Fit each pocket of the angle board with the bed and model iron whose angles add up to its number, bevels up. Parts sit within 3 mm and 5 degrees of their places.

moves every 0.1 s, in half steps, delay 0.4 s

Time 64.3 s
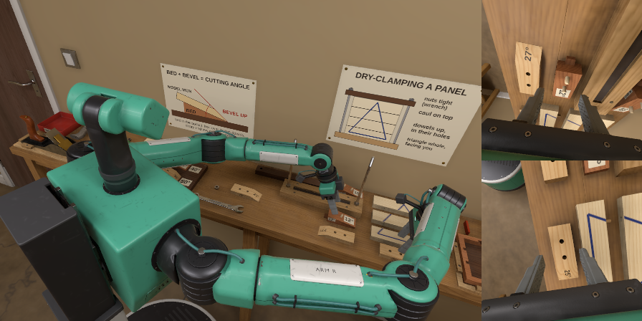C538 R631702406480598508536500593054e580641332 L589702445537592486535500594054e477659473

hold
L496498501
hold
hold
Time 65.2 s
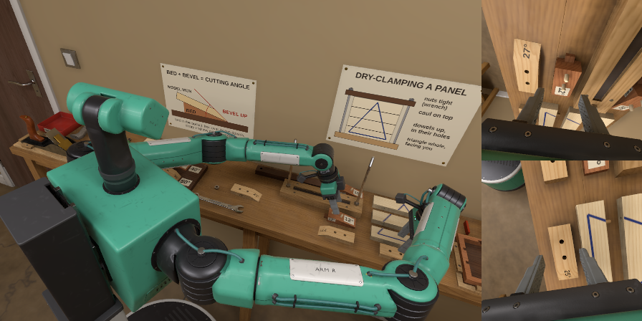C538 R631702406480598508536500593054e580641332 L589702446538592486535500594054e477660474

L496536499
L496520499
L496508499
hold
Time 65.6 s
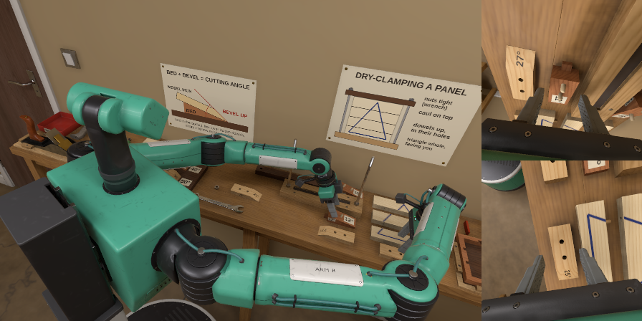C538 R631702406480598508536500593054e580641332 L588710447538591486534500594054e475665474

hold
L498496501500500500460
L498496501500500500460
L496498499500500500460
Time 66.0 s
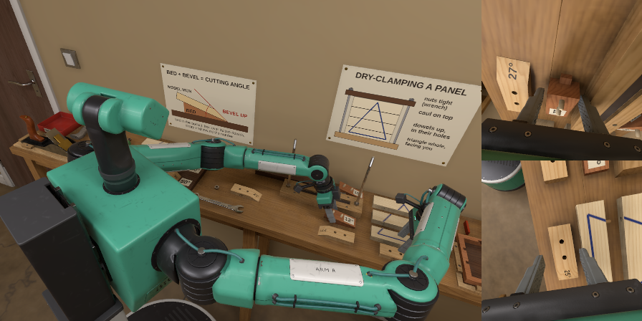C538 R631702406480598508536500593054e580641331 L588714447539591486534500594054e475667474

L496498499500500500490
L496498499500500500490
L496498501500500500490
hold
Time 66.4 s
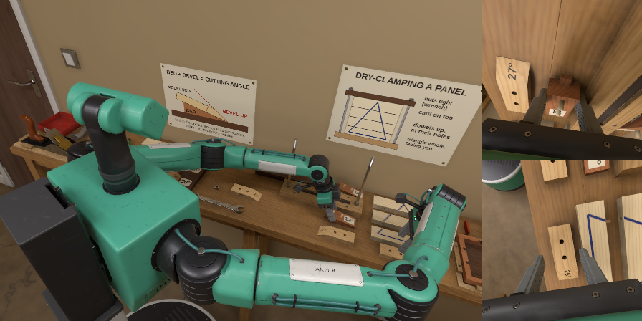C538 R631702406480598508536500593054e580641332 L588714447538591486534500594043e475667473

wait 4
L496468499
L492438500
R496496499 L469424507e490468533
L443426516e469476560
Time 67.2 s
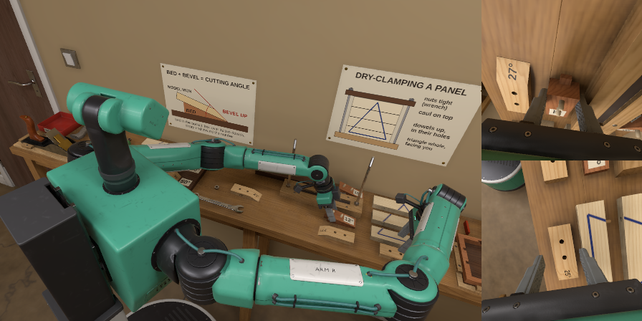C538 R631702406480598508536500593054e580641332 L588714447538591486534500594043e475667474

L419442525e454488576
L405460530e440504580
L400472532e433512576
L398480532499502502500e431512569
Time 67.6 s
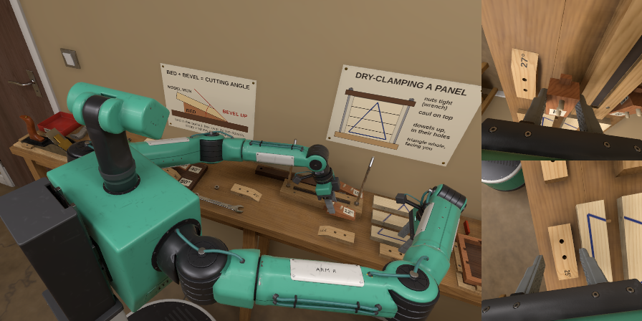C538 R631702406480598508536500593054e580641331 L582700449539591487533500594043e471661482

L397486535e426512565
L397490537e423514560
L398492540e420514555
L399496542e417508552
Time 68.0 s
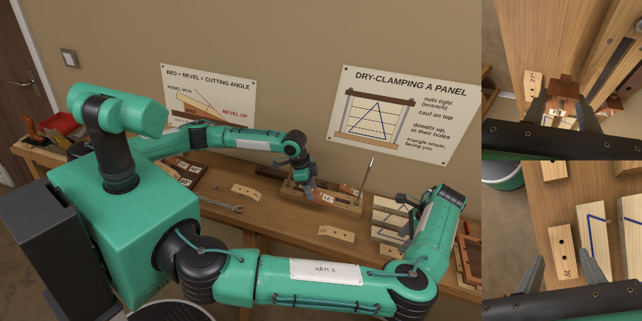C538 R631702406480598508536500593054e580641331 L564694455539591486533500594043e460662496

L399498542
L399498542
L399500542
L399502542500502500500
